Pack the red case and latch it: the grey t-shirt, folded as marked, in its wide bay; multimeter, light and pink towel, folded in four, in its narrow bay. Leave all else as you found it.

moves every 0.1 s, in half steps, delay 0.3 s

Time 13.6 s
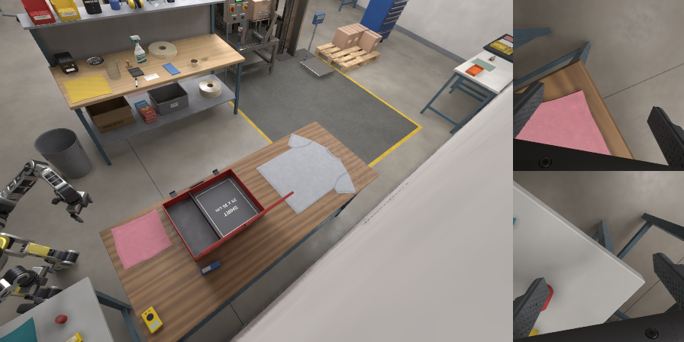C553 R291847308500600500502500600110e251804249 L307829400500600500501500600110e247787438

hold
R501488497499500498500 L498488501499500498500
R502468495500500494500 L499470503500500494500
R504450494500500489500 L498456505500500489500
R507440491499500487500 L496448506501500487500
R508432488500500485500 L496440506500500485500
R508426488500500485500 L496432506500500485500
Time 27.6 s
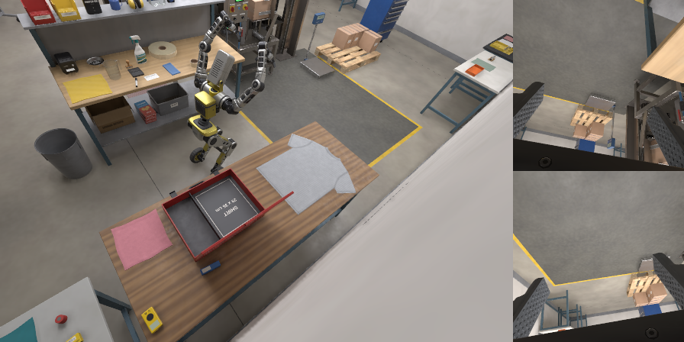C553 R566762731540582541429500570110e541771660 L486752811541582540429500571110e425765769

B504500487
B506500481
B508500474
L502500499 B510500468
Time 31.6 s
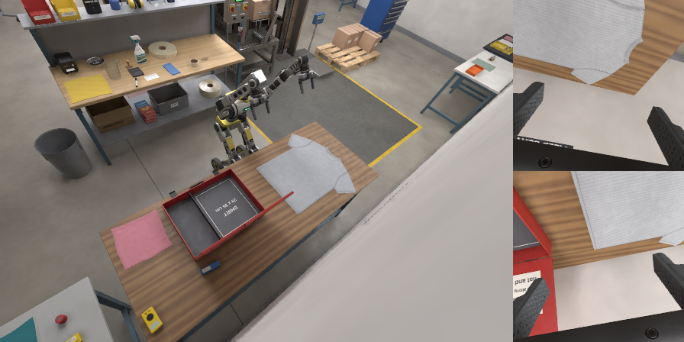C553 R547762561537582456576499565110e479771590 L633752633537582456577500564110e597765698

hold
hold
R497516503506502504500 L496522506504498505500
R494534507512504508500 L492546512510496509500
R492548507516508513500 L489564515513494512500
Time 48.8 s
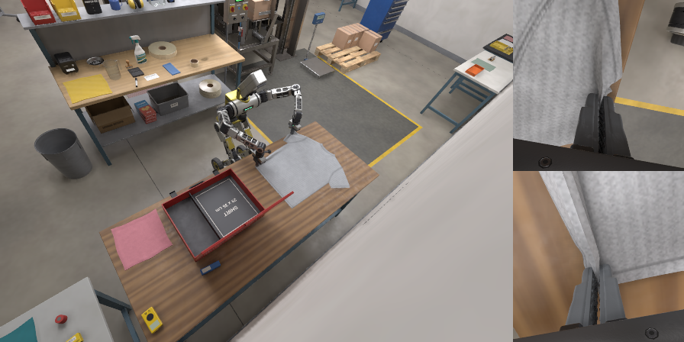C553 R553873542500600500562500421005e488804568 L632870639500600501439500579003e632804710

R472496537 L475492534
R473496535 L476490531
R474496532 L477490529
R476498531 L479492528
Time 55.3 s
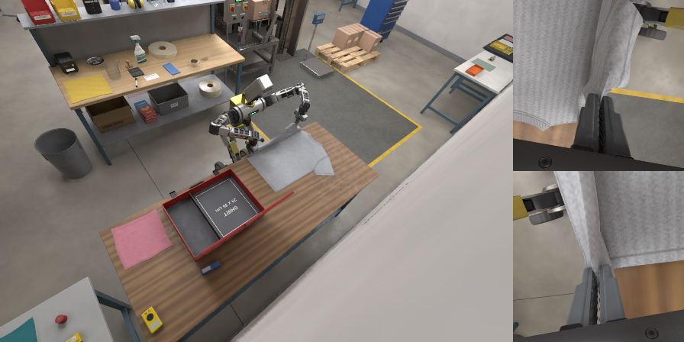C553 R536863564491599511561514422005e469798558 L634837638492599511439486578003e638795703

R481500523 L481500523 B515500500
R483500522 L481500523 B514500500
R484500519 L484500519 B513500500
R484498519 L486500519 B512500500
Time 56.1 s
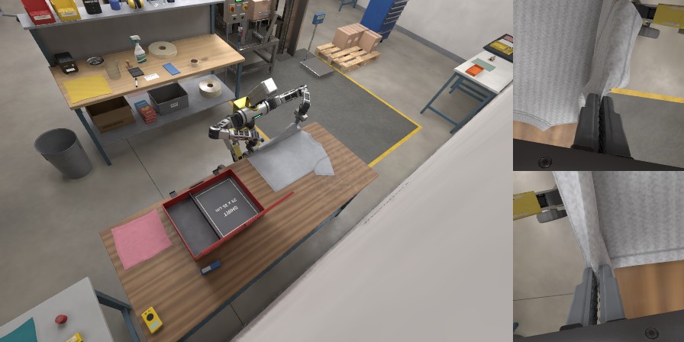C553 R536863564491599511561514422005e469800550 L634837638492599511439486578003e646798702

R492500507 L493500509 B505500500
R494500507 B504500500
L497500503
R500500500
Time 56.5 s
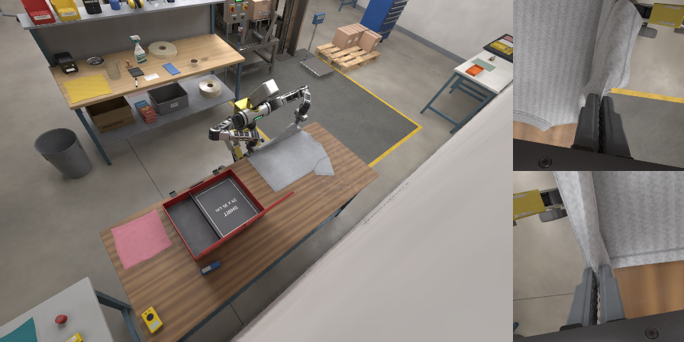C553 R536863564491599511561514422005e470801548 L634837638492599511439486578003e648799701

hold
hold
hold
hold
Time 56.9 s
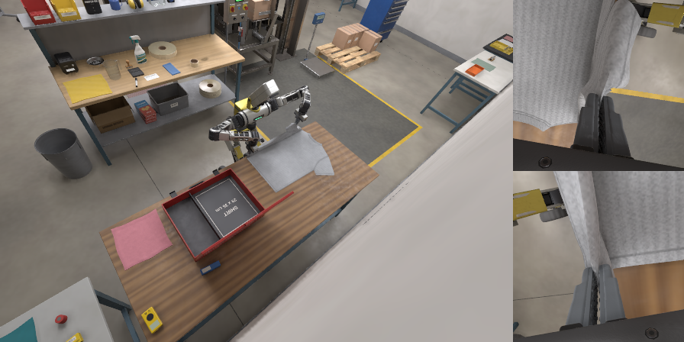C553 R536863564491599511561514422005e470801547 L634837638492599511439486578003e649799701

hold
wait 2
R503502497503500503500 L513504484503500503500
R506502493509500505500 L524510469509500507500
R507504491512500508500 L528514463510500509500
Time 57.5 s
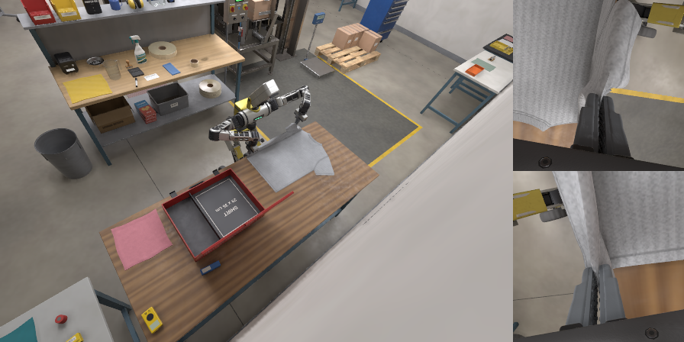C553 R536863564491599511561514422005e470801547 L634837638492599511439486578003e649799701

R505504491512500508500 L527514465509500507500
R506504493510500509500 L527516465509500505500
R506504493510500509500 L527518465507500506500
R507504491510500509500 L526520468507500508500
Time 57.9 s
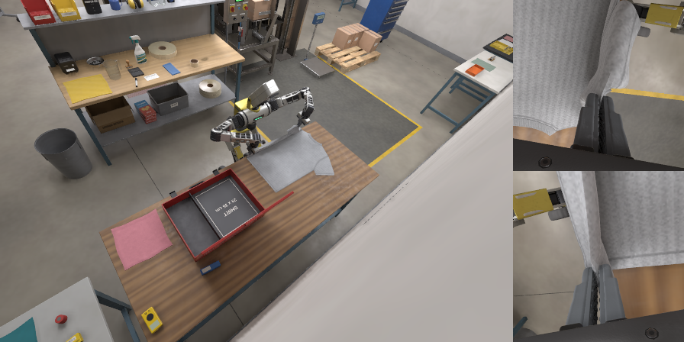C553 R537863562487598518560522423005e472801546 L639839631486598517440478577003e650798694

R506506493512500508500 L524522469509500507500e502500456
R505506491512500508500 L522524469509500505500e499498455
R505506491512500508500 L522528469509500505500
R505508491513500510500 L522532469509500507500
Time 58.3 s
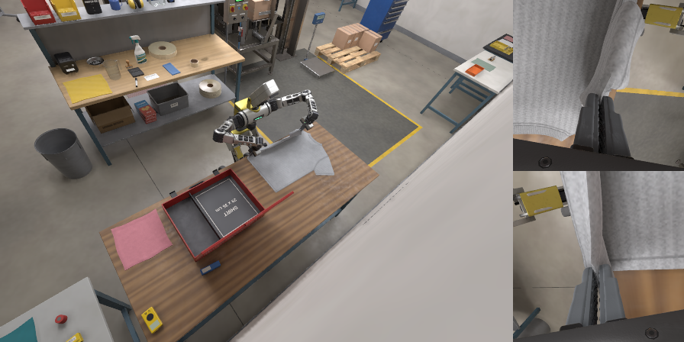C553 R538864561480595525558532425005e477801544 L645843624481595523441470575003e651798684

R505510491513500512500 L522536469507500508500
R505510491513500510500 L521538472507500506500
R506508493513500510500 L520538475509500505500
R504508494512500508500 L518538475509500505500
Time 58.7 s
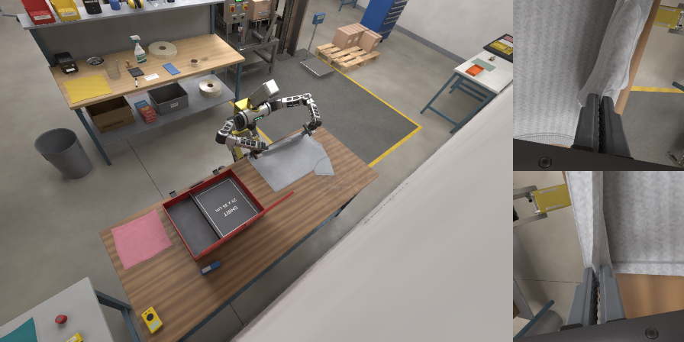C553 R539865559474591533556542429005e482802542 L650849618477593529443463573003e652799673

R504510494512500508500 L517538478506500504500
R504508494509500507500 L514534481504500505500
R503508497507500508500e521500498 L511532485503500503500
R501508497507500506500 L510532487505500502500
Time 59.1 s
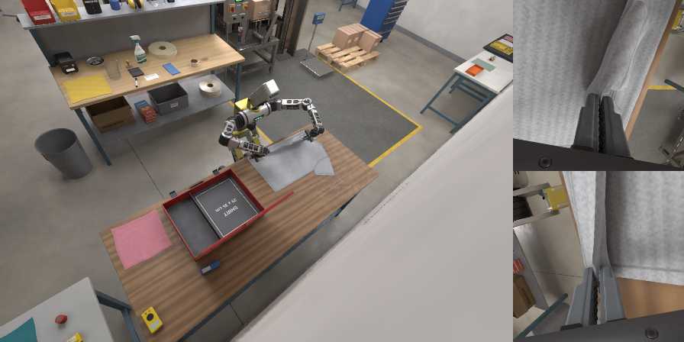C553 R541868557467584543552554434005e488804540 L654858611472589535445455570003e652804663

R503508497507500506500 L510532487505500502500
R503508497507500506500 L508530488
R501506497506500504500 L505528491501500502500
L503516497
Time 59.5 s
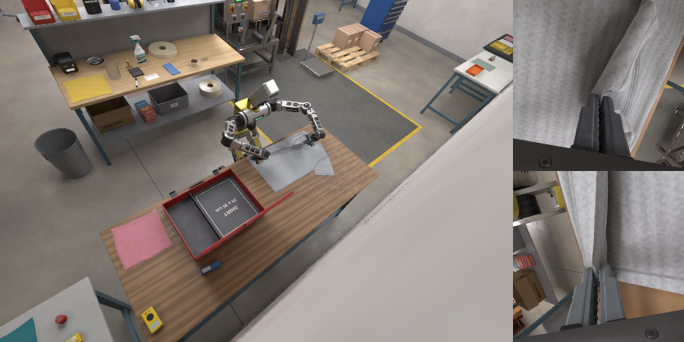C553 R541869556463579548549561437005e493805540 L657865608470587538446451569003e651809656

R500502500
L500500500
hold
hold
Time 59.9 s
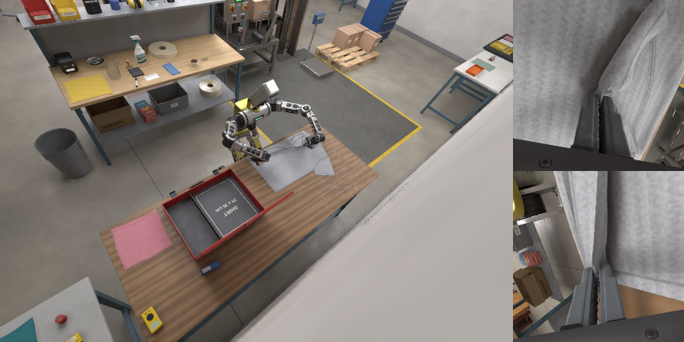C553 R542871556461577551547564439005e495807539 L658870607469587539446450568003e651813652

R500500500500500500517 L500500500502500499519
hold
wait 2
R500500500500500500504 L500500500500500500503
R503498497 L501498497
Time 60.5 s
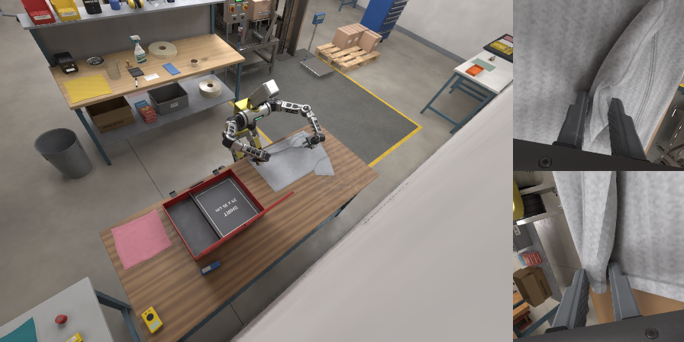C553 R542871556461577551547564439022e495807539 L658870607469587539446450568022e650813652

R505496491 L504496494
R511492485 L510492487
R515488479497498499504 L514490481500502500505
R518484475 L515486479
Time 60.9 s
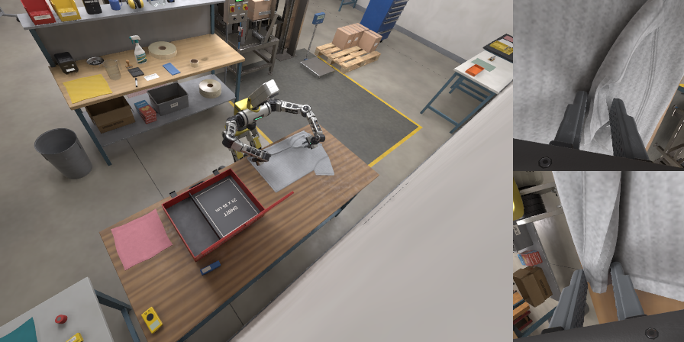C553 R542871556461577551547564439026e495807539 L658870606469587539446450568025e650813652

R520480475497500497506 L515484479500500500505
R519476477494500496500 L516478476497500499500
R520472479491500493506 L516472476493500494507
R523464482485500489500 L516464474487500488500
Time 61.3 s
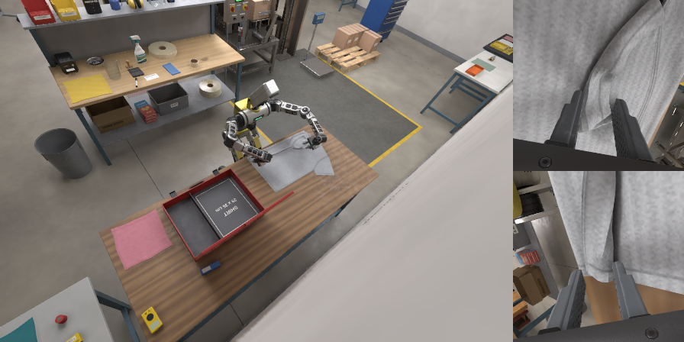C553 R545868551461578549548563439030e498806539 L661868603469587540447450568030e648814646

R526454483481500484503e494466513 L514456471481500486503
R526450483478500483500 L511450470481500484500
R526450485478500483500 L510448470480500482500
R527450487478500483500 L508448473481502484500e493458514
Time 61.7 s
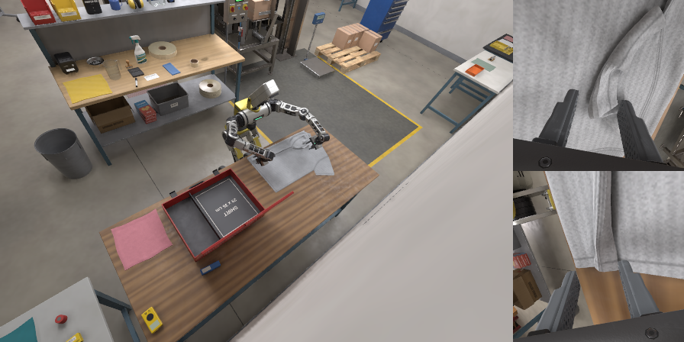C553 R550862547466583544551556435042e500803540 L665862597473590535445456571042e645812642

R526450490478498483500 L507450475482502488500
R526452490481496484500 L505452474485502489500
R529452491483496483500 L505452474485504489500
R529450493481496484500 L503450475485506489500
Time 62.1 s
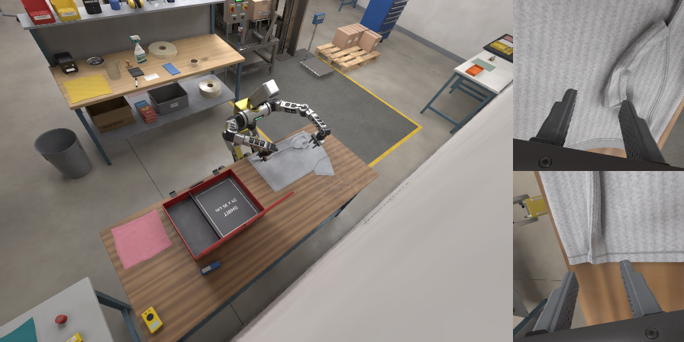C553 R555852544476592531557539428045e498795543 L667852592483596523441472576045e643804644

R529448497481494484500 L499450477485506491500
R531448496481492484500e503472518 L498448475485506491500
R532448498481492484500e504472520 L498448475487508490500
R523462499487494488500e503480514 L498462484493506492500
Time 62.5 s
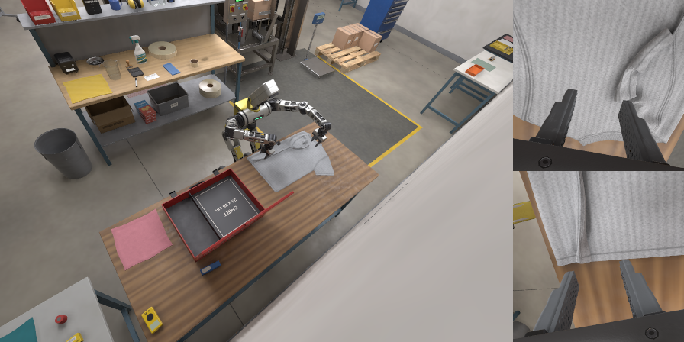C553 R561841541487598516563520425045e497790546 L668841586492599511441487580045e641798644

L498484494
R502498499
R500500500500500500500
hold
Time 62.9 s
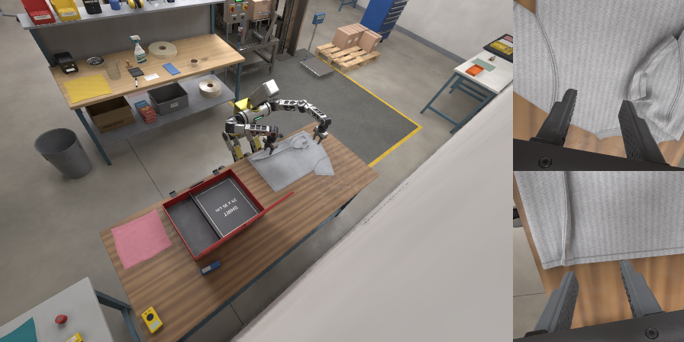C553 R568829541499600501568501427045e498785550 L667829581500600501445499584045e637794643

B504500500
B516500500
B531500500
R503504497 B544500500
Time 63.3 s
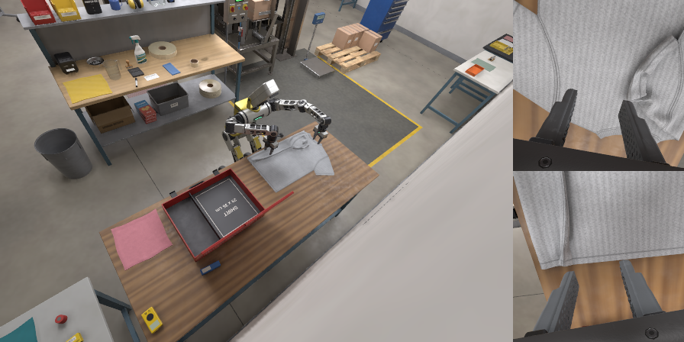C553 R568829541500600500569500427045e498785550 L667829581501600501445500584045e637794643

B553500500
B556500500
B555500500
B549500501
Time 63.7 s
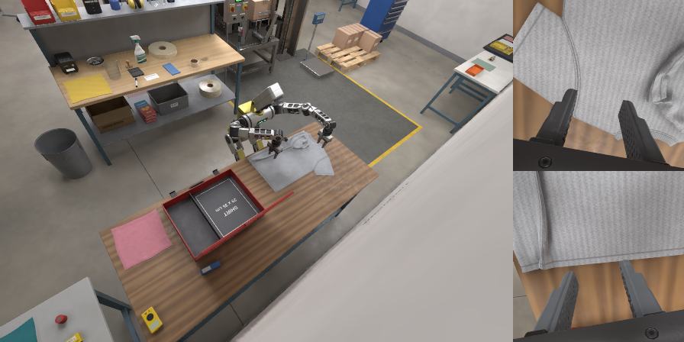C553 R578829530500600500569500427045e505785541 L677829569501600501445500584045e645794634

B538500501
B524500500
B510500500
hold
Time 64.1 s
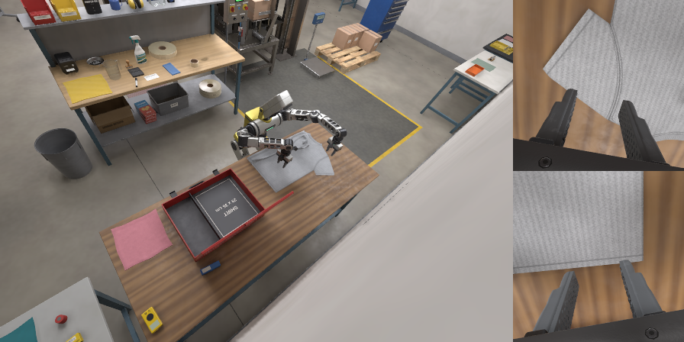C553 R593829511500600500569501427045e521785522 L692829551500600501445499583045e660794615

hold
hold
hold
hold
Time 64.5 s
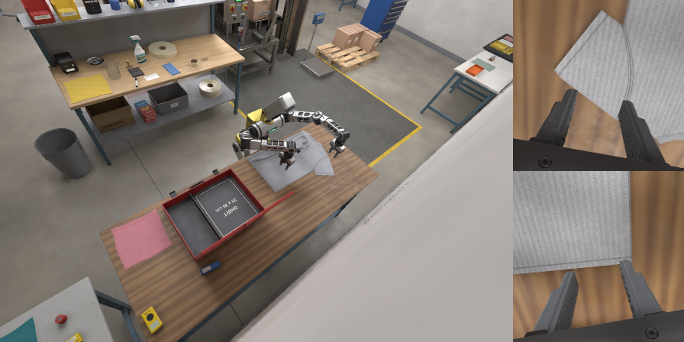C553 R595829508500600500569501427045e525785517 L694829548501600501445499583045e665794610

hold
R493532481500504500500 L508532493500498500500
R487564462500506500497 L517564483500494500497
R487576456500506500500 L520574479500494500500
R486568460500506500500 L517568483498494501500
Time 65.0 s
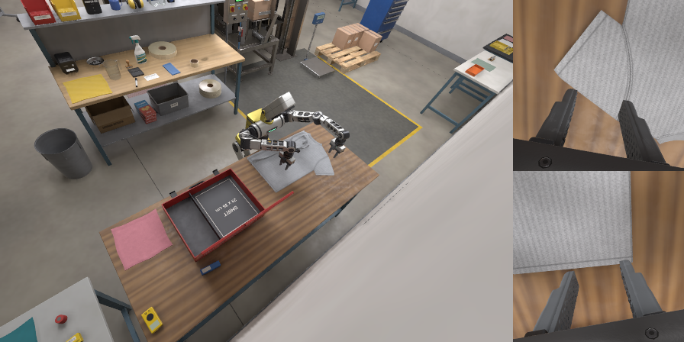C553 R595829508500600500568500427045e525785517 L695829548501600501445500583045e664794610

R487562467499506498500 L516564485498494501500
R489562468500506500500e491522489 L515562483
R491558471500506500500e496518491 L512558487500496500500
R492554475 L511554489
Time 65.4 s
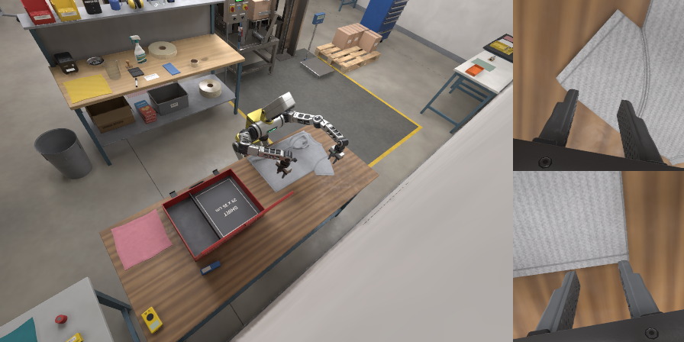C553 R592845499500600500565501424042e522792513 L698845544500600501441500581042e667801608

R493552481498502501500 L509550490
R496546484 L507546491499498498500
R497542488 L507542495
R497540493 L505540496
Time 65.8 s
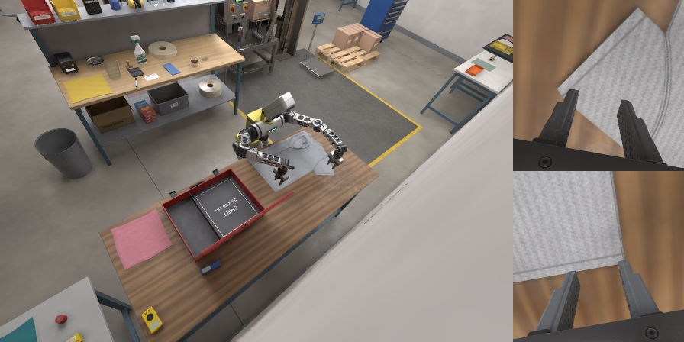C553 R590858493500600500562500422042e520797510 L701858541500600500439499579042e668808605

R498538494 L505538496
R499534496 L503534497
R500530496 L503530497498500501500
R499526498 L501526497
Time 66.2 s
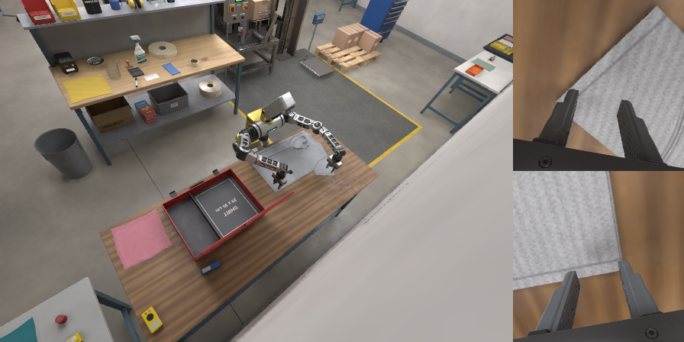C553 R589867491500600500562500421042e520801508 L702867540501600500438500579042e668813604

R499516498 L502516499
hold
hold
hold
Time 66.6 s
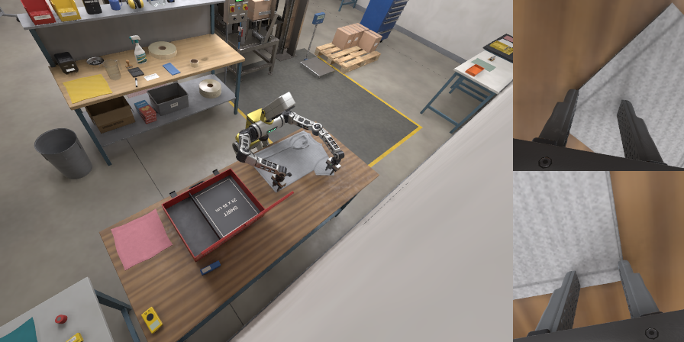C553 R589873490500600500562500421042e521804507 L703873539500600500438500579042e669816603

R501502502 L499502503
R500508504 L496508506
R500512504502500499500 L496508506
R499512503 L498504505
R498510501499500498497 L499502503502500499500
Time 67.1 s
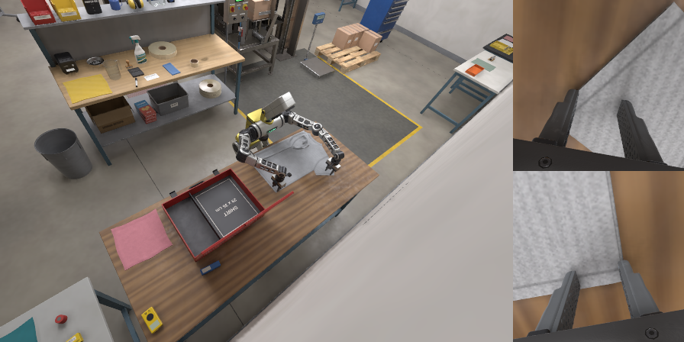C553 R589874490500600500562500421042e521804507 L703874540500600500438500579042e669817604

L501504502503500501497
R500508500 L500504500501500502496
R500506500 L499504498
L499504498500500500503
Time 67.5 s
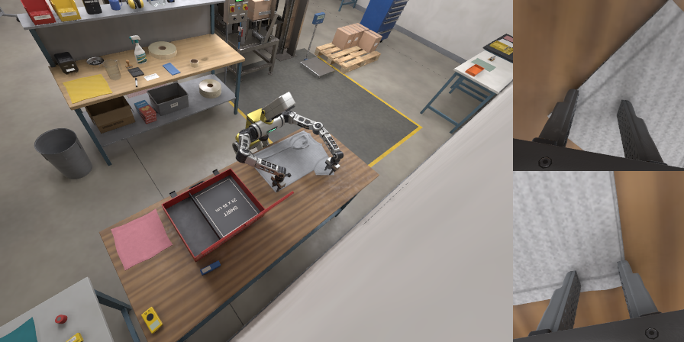C553 R589876491500600500562500421039e520805507 L702875541500600500438500579042e670816605

hold
R500506500500500500503
hold
hold
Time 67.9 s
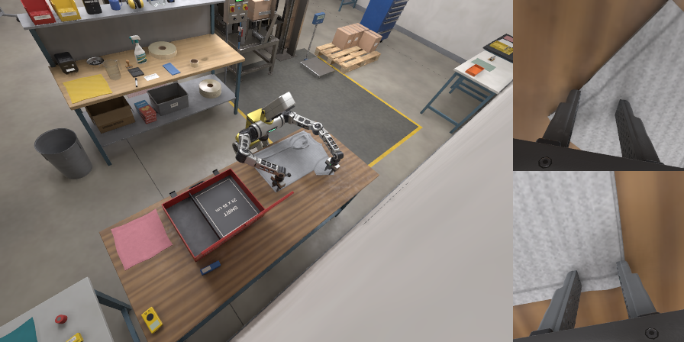C553 R589876491500600500562500421039e520805507 L702875541500600500438500579039e670817605

R500506500500502500497
hold
hold
L500504500
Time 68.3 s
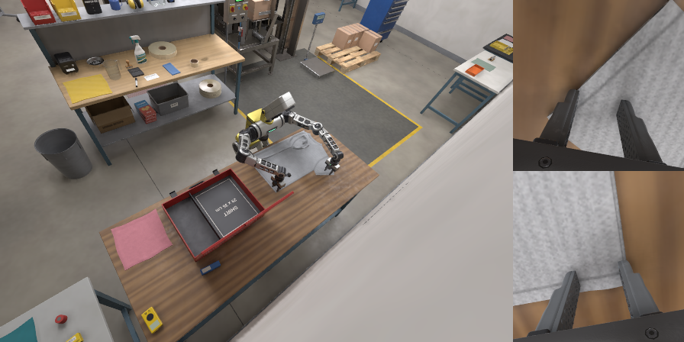C553 R589876491500600500562500421042e520805507 L702875541500600500438500579041e670817605

hold
R500506500500500500493 L500504500500500500490
L500504500500500500490
L500506500
hold
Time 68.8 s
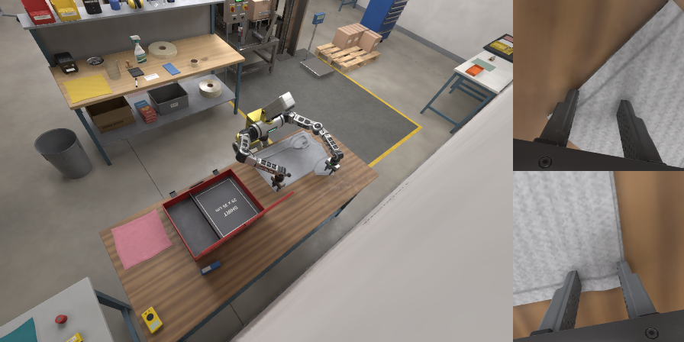C553 R589876491500600500561500421039e520805507 L702875541500600500438500579041e670817605

R500506500500500500493 L500508500500500500493
hold
R499508498
hold
